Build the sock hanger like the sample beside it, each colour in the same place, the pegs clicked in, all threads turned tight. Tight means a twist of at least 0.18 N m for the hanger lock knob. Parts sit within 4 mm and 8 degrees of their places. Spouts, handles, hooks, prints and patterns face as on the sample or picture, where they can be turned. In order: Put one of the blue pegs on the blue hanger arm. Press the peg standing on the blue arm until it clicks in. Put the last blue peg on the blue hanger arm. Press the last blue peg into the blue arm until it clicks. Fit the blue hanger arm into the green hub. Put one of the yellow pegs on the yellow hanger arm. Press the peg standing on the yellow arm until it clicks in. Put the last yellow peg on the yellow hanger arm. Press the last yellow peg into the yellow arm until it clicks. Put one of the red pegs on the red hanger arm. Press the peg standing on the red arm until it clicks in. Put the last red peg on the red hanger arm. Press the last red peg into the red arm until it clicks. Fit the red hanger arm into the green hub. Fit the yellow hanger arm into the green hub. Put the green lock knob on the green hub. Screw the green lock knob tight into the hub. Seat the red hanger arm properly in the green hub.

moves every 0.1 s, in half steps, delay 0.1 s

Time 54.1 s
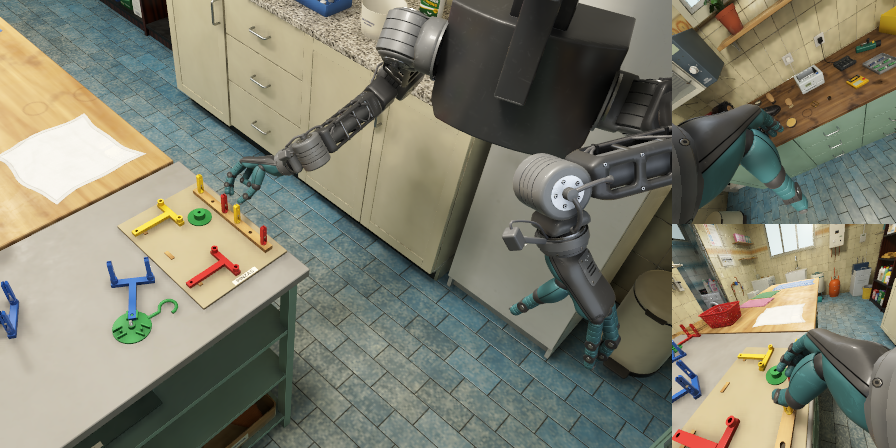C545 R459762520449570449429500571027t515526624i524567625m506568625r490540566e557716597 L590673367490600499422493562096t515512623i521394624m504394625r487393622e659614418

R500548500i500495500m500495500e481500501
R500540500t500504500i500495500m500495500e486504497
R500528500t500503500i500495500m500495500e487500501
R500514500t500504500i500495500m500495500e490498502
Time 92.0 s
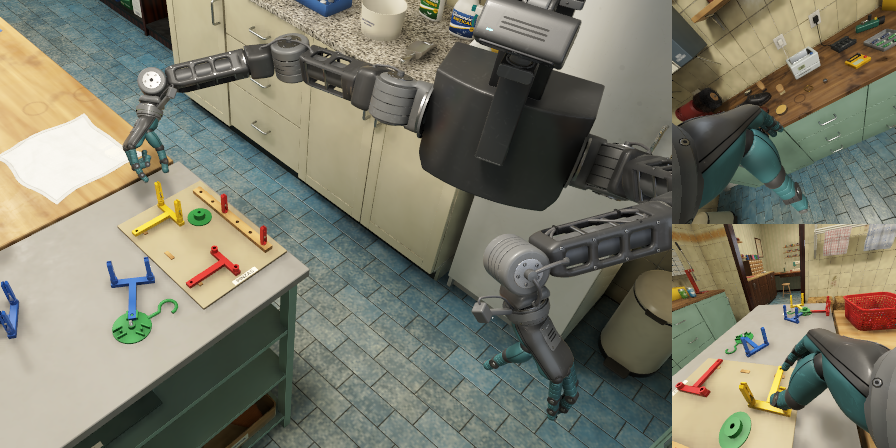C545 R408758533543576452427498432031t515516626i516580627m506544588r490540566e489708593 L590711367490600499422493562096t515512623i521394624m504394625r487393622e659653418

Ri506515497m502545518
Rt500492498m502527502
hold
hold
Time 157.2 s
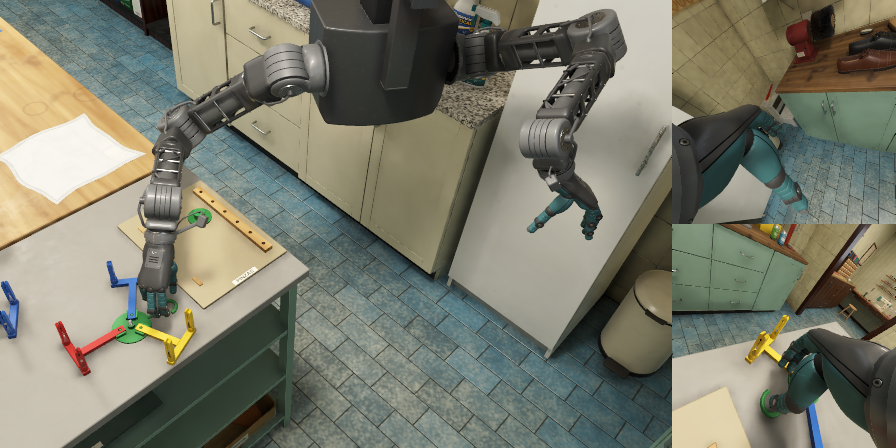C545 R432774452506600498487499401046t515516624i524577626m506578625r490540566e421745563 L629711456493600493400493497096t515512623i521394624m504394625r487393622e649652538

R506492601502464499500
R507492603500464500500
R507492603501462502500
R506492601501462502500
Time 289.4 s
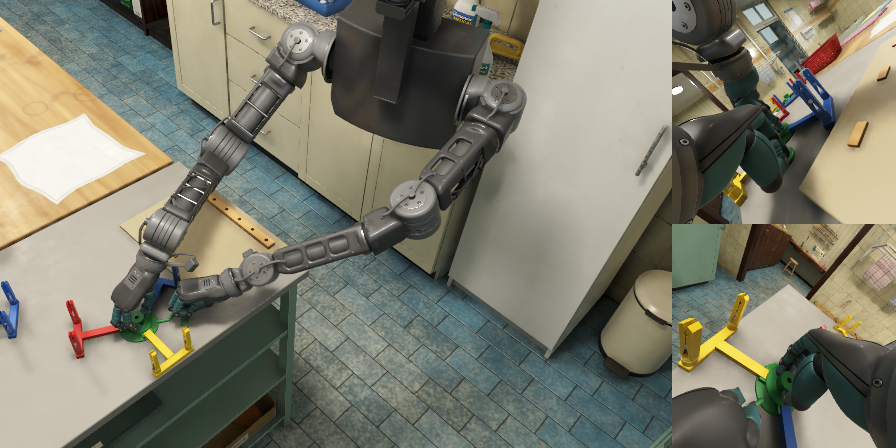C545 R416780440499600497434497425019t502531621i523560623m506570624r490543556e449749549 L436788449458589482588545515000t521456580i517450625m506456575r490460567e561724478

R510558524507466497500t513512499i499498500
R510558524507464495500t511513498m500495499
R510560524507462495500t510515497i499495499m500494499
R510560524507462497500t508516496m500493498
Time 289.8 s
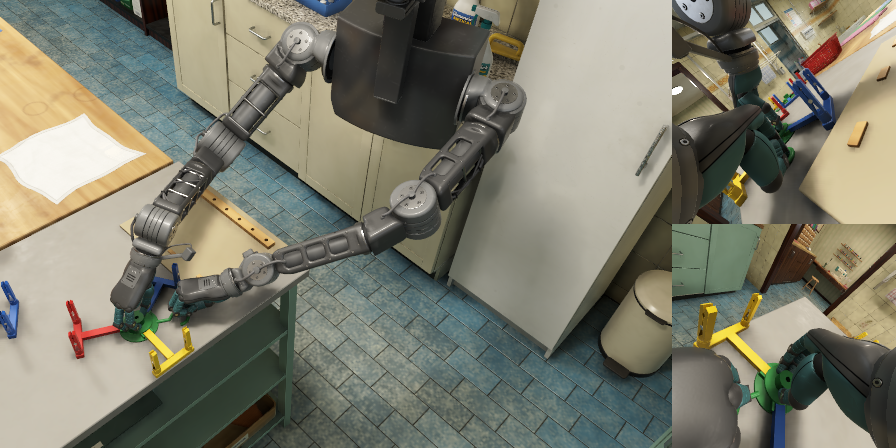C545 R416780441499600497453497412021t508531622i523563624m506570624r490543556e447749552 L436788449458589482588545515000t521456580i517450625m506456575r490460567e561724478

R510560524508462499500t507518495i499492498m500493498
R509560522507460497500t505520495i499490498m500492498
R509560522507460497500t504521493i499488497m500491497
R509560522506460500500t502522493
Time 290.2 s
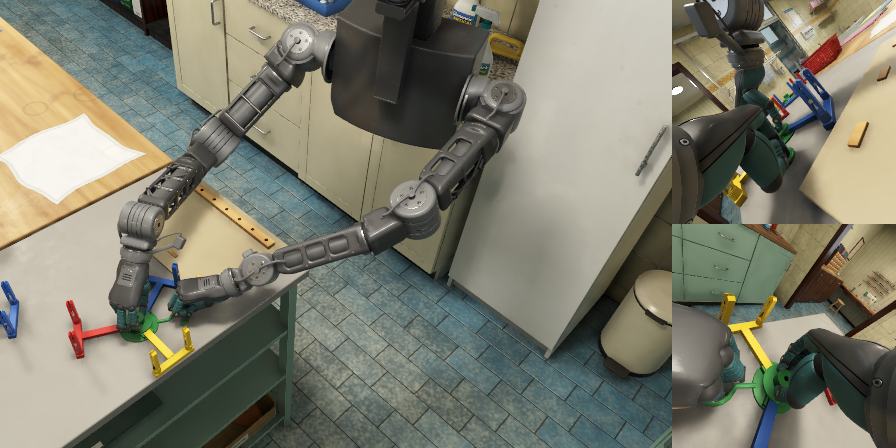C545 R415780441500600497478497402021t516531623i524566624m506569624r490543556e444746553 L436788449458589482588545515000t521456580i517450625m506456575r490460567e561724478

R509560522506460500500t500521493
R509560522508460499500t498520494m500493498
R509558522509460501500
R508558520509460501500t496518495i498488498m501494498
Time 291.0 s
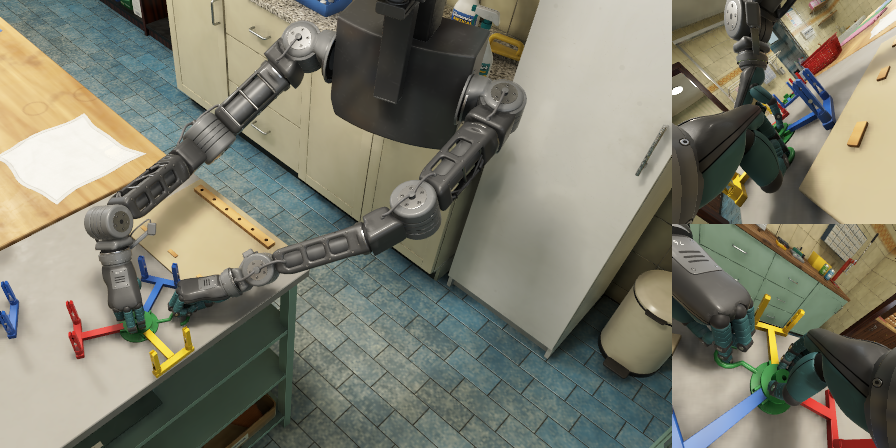C545 R413780441501600497533497406019t526533623i523567625m506566623r490543556e442737545 L436788449458589482588545515000t521456580i517449625m506456575r490460567e561724478

R506556521507478501500
Rt490512497i500490499m500498500
R505556524508496503500
Rt489510498i500492499m501499500
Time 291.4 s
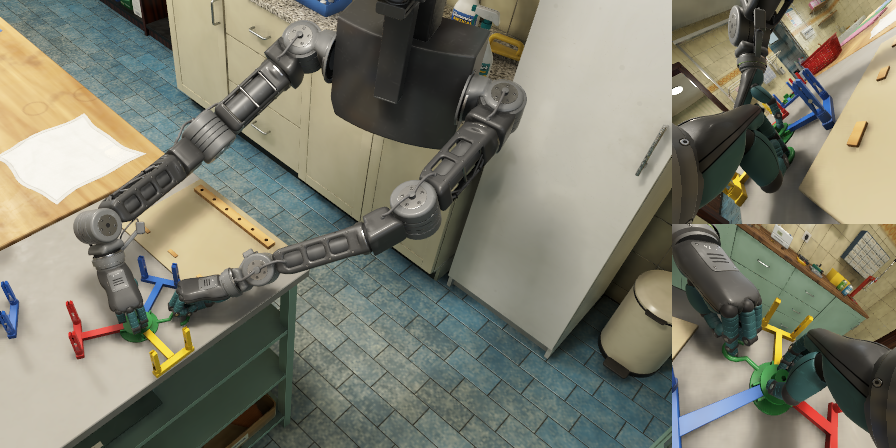C545 R413780441502600497547497412018t528533622i523566625m505566624r490543556e443732539 L436788449458589482588545515000t521456580i517449625m506456575r490460567e561724478

Rt489508498i500493499m501500500
Rt488506499i500494499m500501500
Rt488505499i500495499m500501500
hold
Rt489508498i500493499m500499499
Rt490513496i500490498m500496498
Rt491518495i500488498m500494498
Rt491519494i500487498m500493498
R506554521508504503500i500487497m500494498 Li500497500
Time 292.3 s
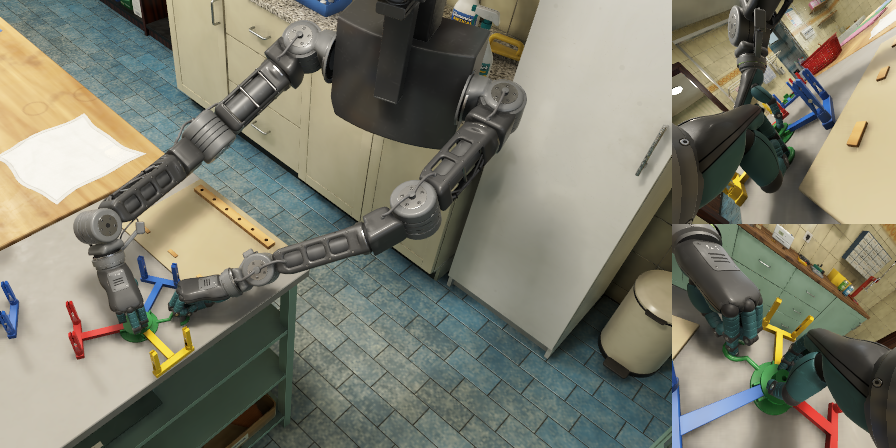C545 R413780441501600497548497412018t528533622i522567624m506567623r490543556e443732539 L436788449458589482588545515000t521456580i517449625m506456575r490460567e561724478

R508552520508518503500t490517494i500488497m500495498
R510546520508530503500t494511497i500493499m500497499
R510538515505536502500t500503499i500499500m500499500
R511526511505538502500t503499500i499502501m500501500 Li499498500
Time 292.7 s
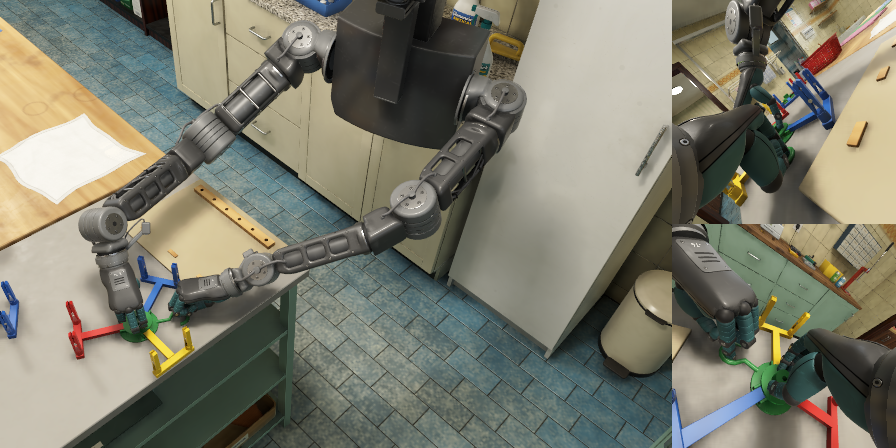C545 R414780441501600498536498407019t525533623i523566624m506567624r490543556e443736543 L437788449458589482588545515000t521456580i517449625m506456575r490460567e561724478

R510512504505538502500t504497500i499505501m500503500e496518523
R509500501504534500500t503492500i499509501m500506500r500500501
R504496500503520501500t495488501i501513501m500508501r500499505
R502488499t491490502i501513501r500497506 Li500500499
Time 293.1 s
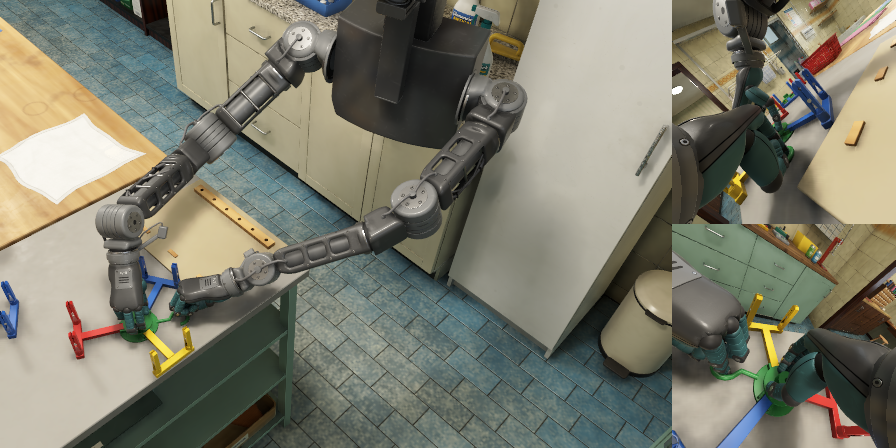C545 R415780441500600500511500401025t527529623i522568625m506571624r490543556e442740548 L437788449458589482588545515000t521456580i516447626m506456575r490460567e561723478

R501466502t491494501i501503500m500502501r500498507 Li500501499
R499454503t493497500i501499500r500499505
R501470502t496499500 Li500502499
Ri500498500r500500502
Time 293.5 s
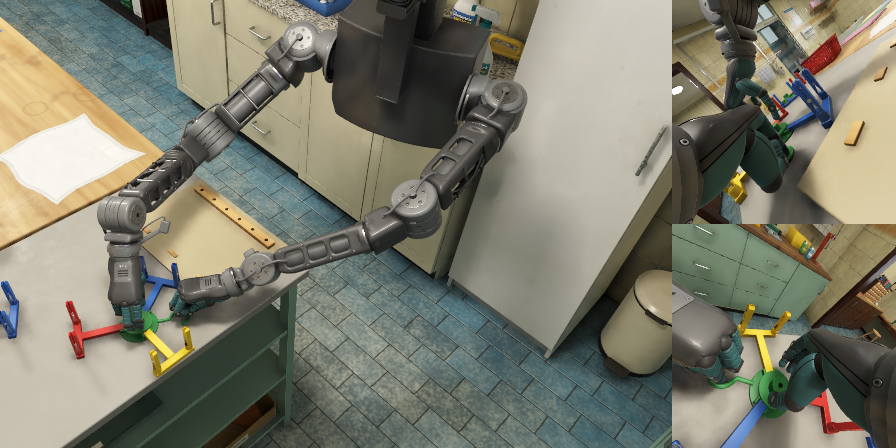C545 R415772441500600500508500400042t517519624i524576625m506576625r490540564e440738548 L437788449458589482588545515000t521456580i516448626m506456575r490460567e561723478

hold
Li500502499
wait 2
R502504504 Li500502499
hold
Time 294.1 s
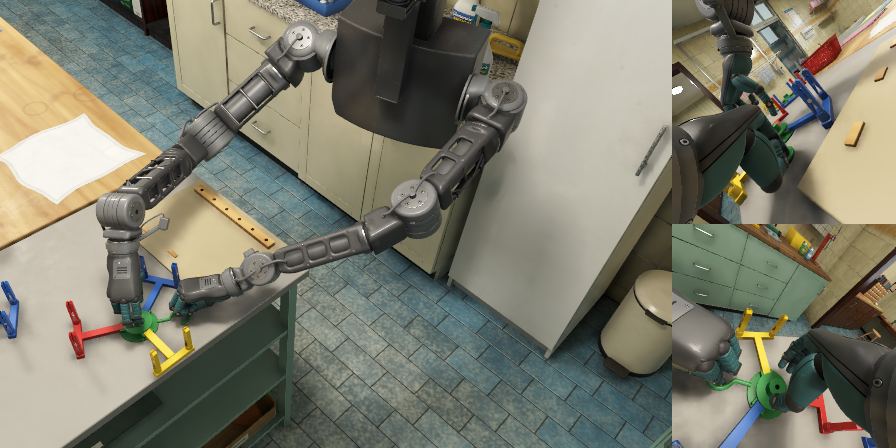C545 R415772441500600500508500400042t516519624i523575625m506576625r490540566e440738548 L437788449458589482588545515000t521456580i517449625m506456575r490460567e561723478

R503504503
hold
hold
R485508495498492505500t499502500i500498500m500498500
R465514488496484512500t500504500
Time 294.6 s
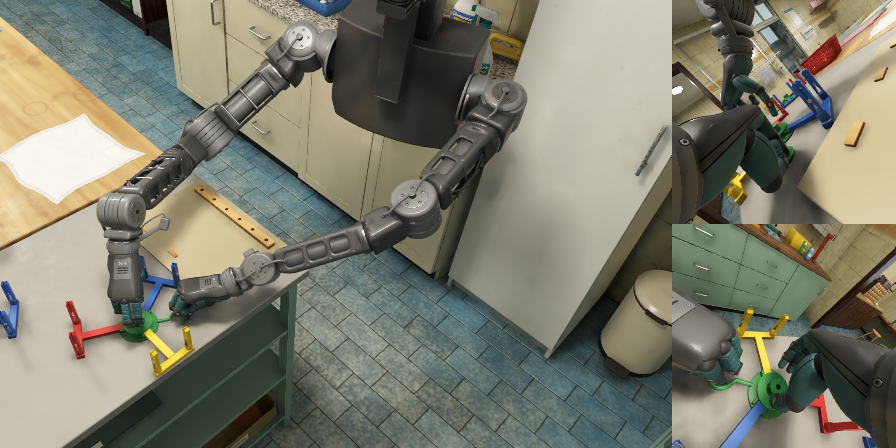C545 R416772441500600500508500400042t516519624i523575625m506576625r490540566e440738548 L437788449458589482588545515000t521456580i517449625m506456575r490460567e561723478

R449518482492478518500t500513498i500494500m500494499r500500498
R444520479491474521500t500505500i500498500m500498500r501500500 Li500502499
R450520484492476518500t500497500i500501500m501500500r500500501
R462516487493482516500m500502501
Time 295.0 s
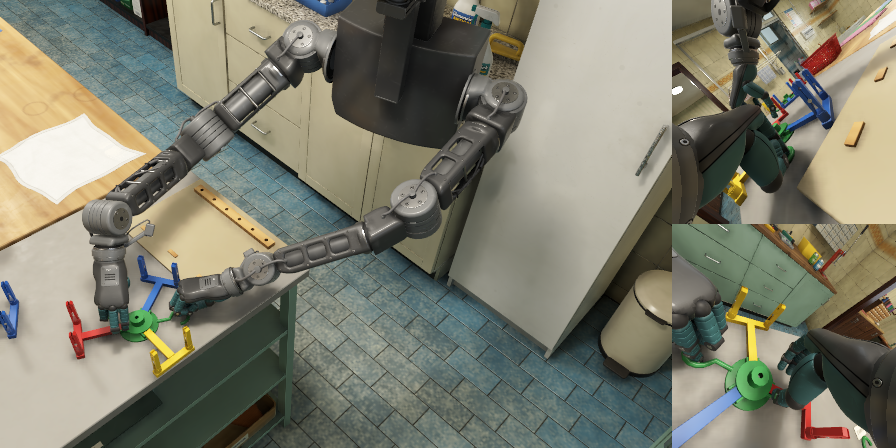C545 R403776437486599494525498403029t515527624i523571625m506571625r490540565e441731541 L437788450458589482588545515000t521456580i517449625m506456575r490460567e561723478

R481510495495490509500
hold
hold
hold
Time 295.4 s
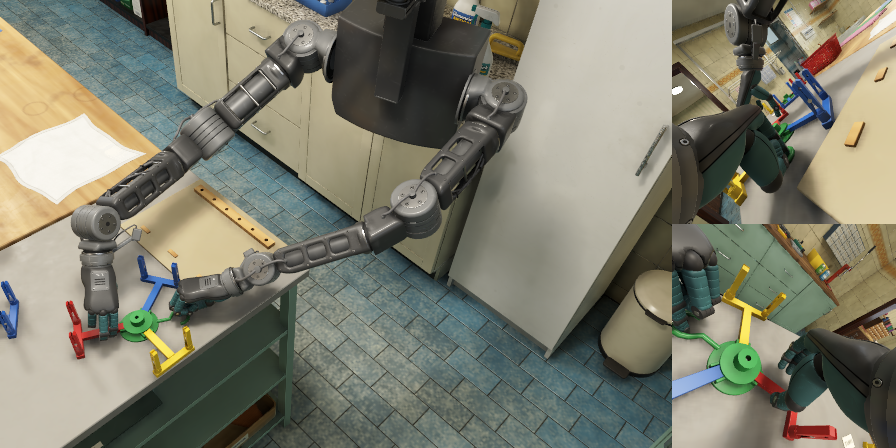C545 R399777435482598490532496405038t515520624i523573625m506573626r490540566e442730539 L437788450458589482588545515000t521456580i517450625m506456575r490460567e561723478

R503516501
R503528501t500505500i500495500m500494500
R503532501
R503530501t500505500m500494499
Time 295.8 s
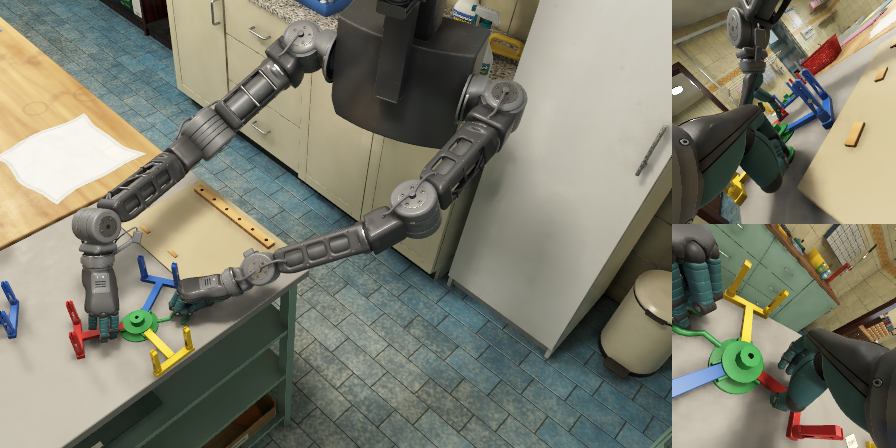C545 R399780435482598490531496405037t515521624i523573625m506572626r490540566e443730539 L437788450458589482588545515000t521456580i517450625m506456575r490460567e561723478

R503520503t500504500i500495500m500494499 Li500501499
Rt500504500m500495500 Li500501499
Ri500495500m500496500
Rt500504500i500495500m500496500
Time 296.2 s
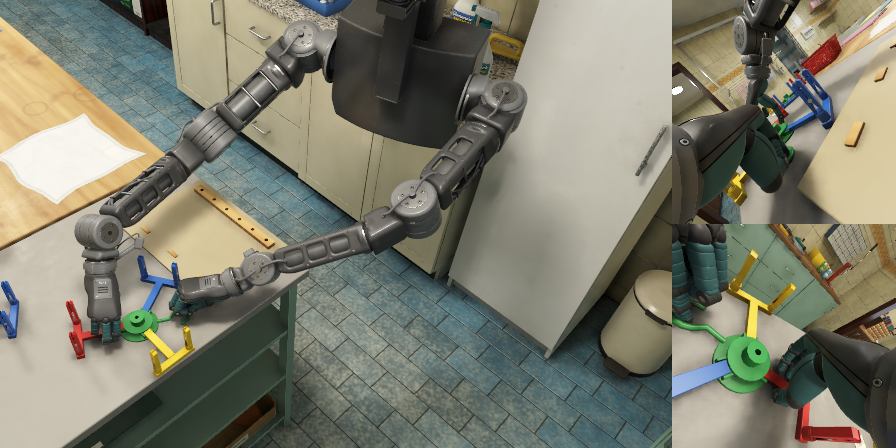C545 R399783435482598490531496405023t515527624i524566625m506563625r490540566e443731538 L437788450458589482588545515000t521456580i517450625m506456575r490460567e561723478

Rt500504500i500495500m500495500 Li500501499
Rt500499500i500495500 Li500501499
Ri500495500m500495500
Ri500494500m501500500
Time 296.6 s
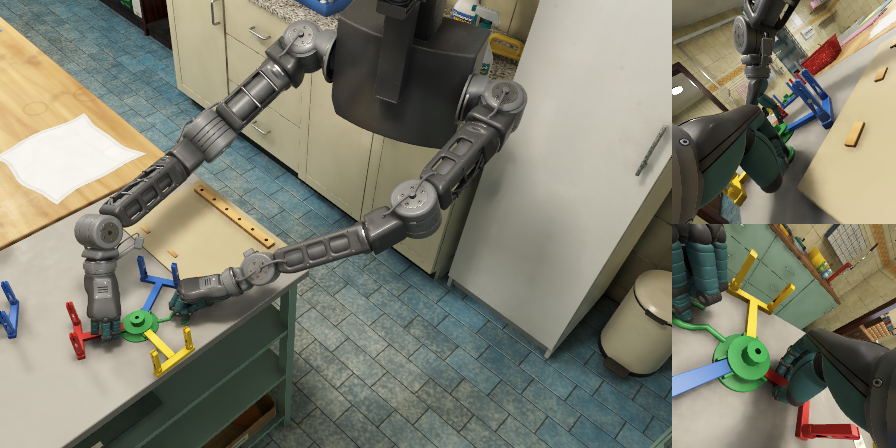C545 R399783435482598490531496405016t516530625i524561626m506559625r490540566e443731538 L437788450458589482588545515000t521456580i517450625m506456575r490460567e561723478

Ri500494500m500501500
Ri500494500 Li500500499
Ri500493499
Rt501517495i498491496m500492496r500500498
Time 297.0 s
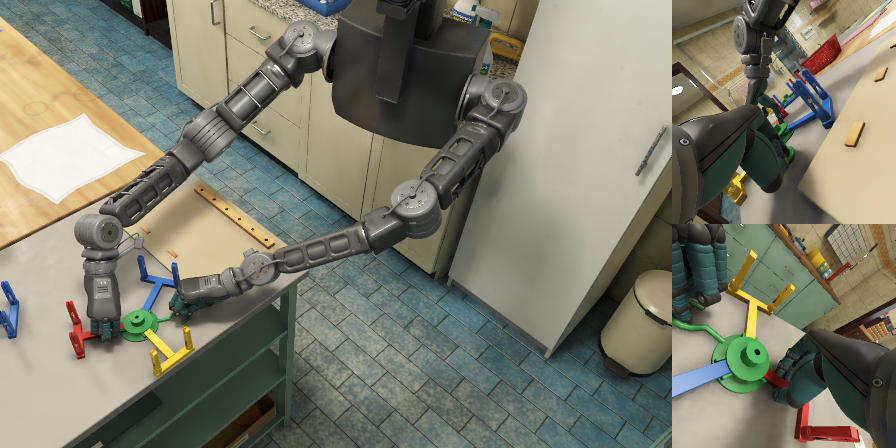C545 R399783435482598490531496405016t515527624i524556626m506559626r490540566e443731538 L437788449458589482588545515000t521456580i517450625m506456575r490460567e561723478

Rt503533487i496485492m499484492r500500497
Rt505545478i495480489m499480489
R499504503501506502500t506542479i495479489r500500497
R499502503501514502500i496478489r500500497
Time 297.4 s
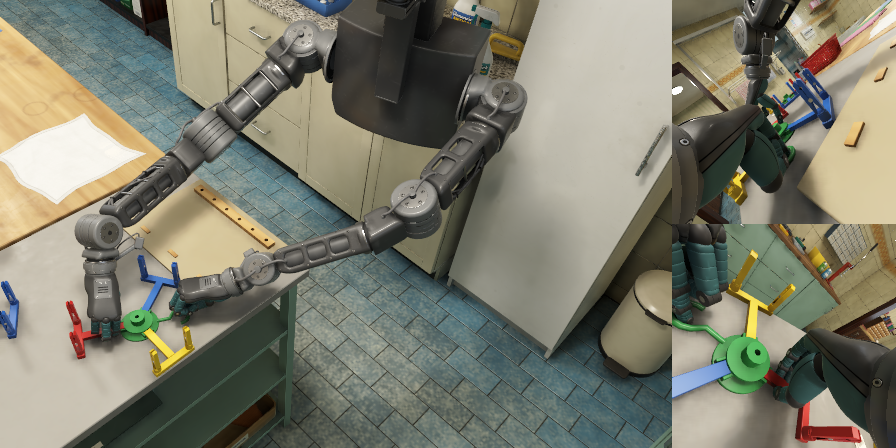C545 R399783435482598490531496405010t514530624i523555625m505556624r490540564e443731538 L437788450458589482588545515000t521456580i517449625m506456575r490460567e561723478

R501504502501516502500
R501504502500516500500t506538481i495480490m500483491r500500497
Rt506539481
Rt506541479i495479489m499482490r500501497
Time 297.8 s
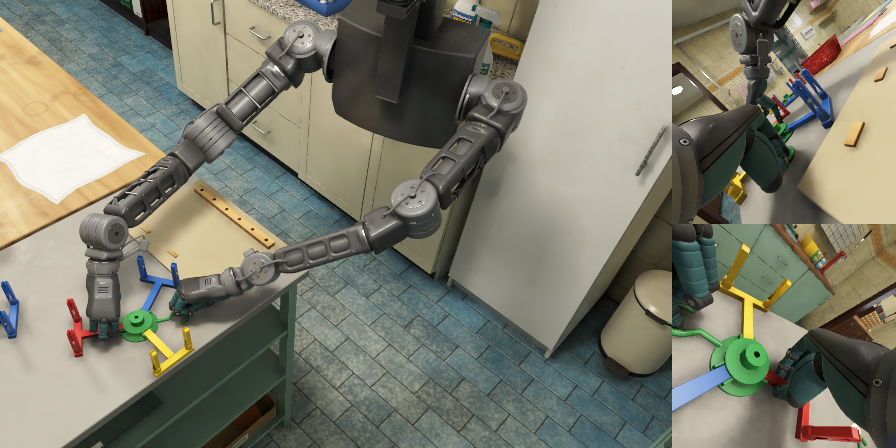C545 R399783435480598492521496402010t514530624i524554625m505556624r490540561e443733540 L437788450458589482588545515000t521456580i517449625m506456575r490460567e561723478

Rr500501497
R503504503t506541479
hold
R503504503502498499500r500501499
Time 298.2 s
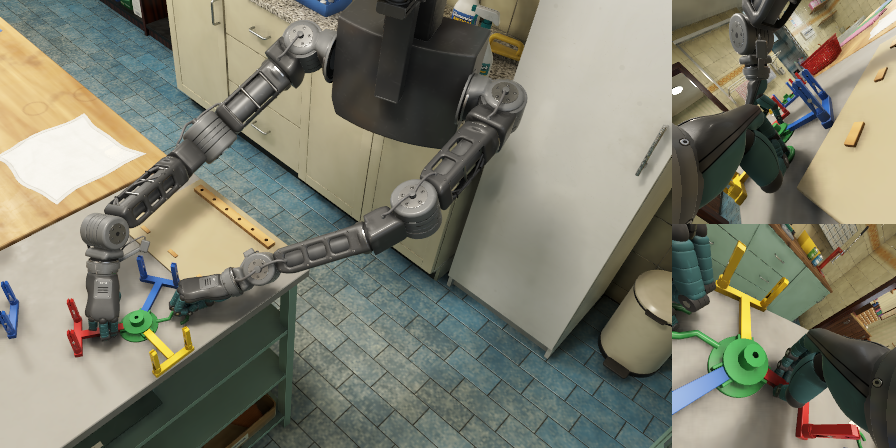C545 R399783435480598492520496402010t515531624i524554625m508556624r490541557e443733541 L437788450458589482588545515000t521456580i517450625m506456575r490460567e561723478

R501504502502494499500
hold
hold
R503504503
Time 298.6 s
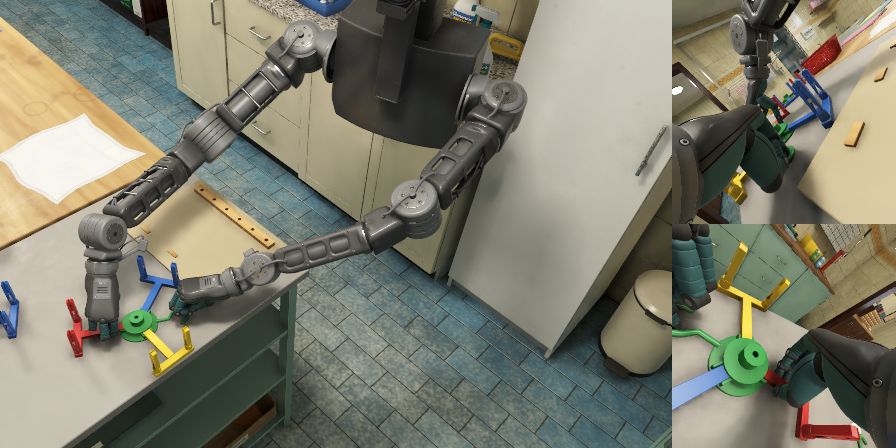C545 R399783435481598492522497403010t515530624i524554625m508556624r490542556e443732540 L437788450458589482588545515000t521456580i517450625m506456575r490460567e561723478

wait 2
Rt505532486i496484493m497486492r500501500 Li500499500
Rt501512497i498495498m499495498r500501500
R503502501t500499500i499501500m500501500r500499500
Rt499497500i500503500m500503500r500499500
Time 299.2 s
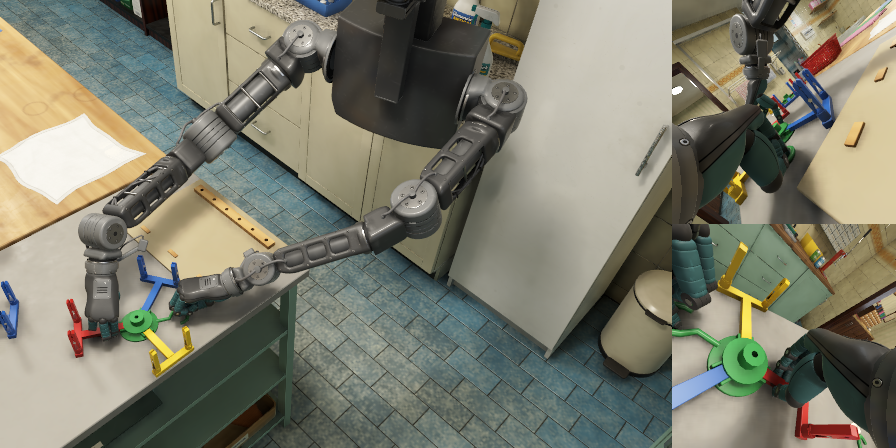C545 R399783435481598492522497403011t516529624i525555625m509556624r490543556e443732540 L437788450458589482588545515000t521456580i517449625m506456575r490460567e561723478

Rt500496500i500505500m500505500
Rt500488499i500519499m500516500r500499504
Rt500490500i499522500m499514501r500498506
Rt500496500i499521499m498510501r500498506
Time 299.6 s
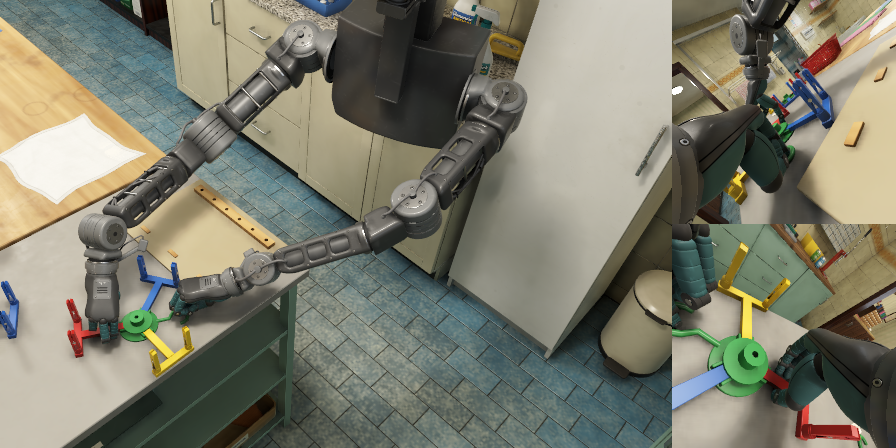C545 R399783435481598492522497403029t515521624i525565625m509566624r490541558e443732539 L437788450458589482588545515000t521456580i517449625m506456575r490460567e561723478

Ri498512499m498503501r500499506
Rt500503500i499502500
Ri500494501m499500500
Ri501492501r500500501 L503508503i500500499
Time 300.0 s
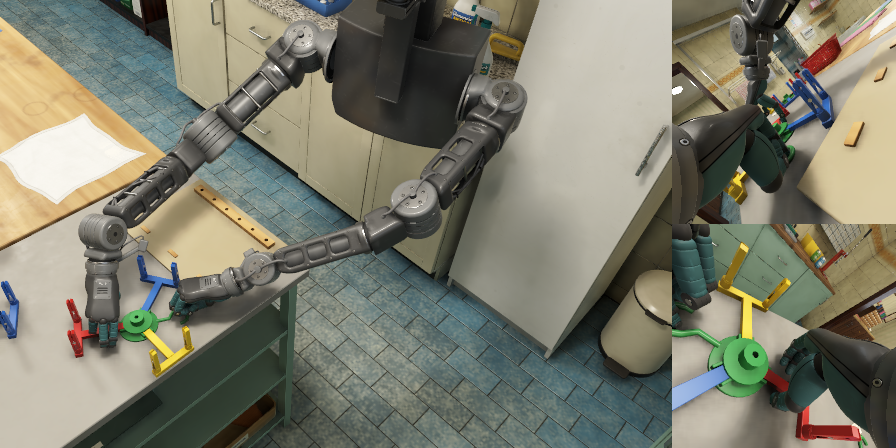C545 R399783435481598492522497403041t516520624i523580624m507572625r490540565e443732539 L437788450458589482588545515000t521456580i517449625m506456575r490460567e561723478

L501504502e499502503
R501500502r500500501 L500502500e499502503
L502500499e498500501
R501498502 L502500495e500498500
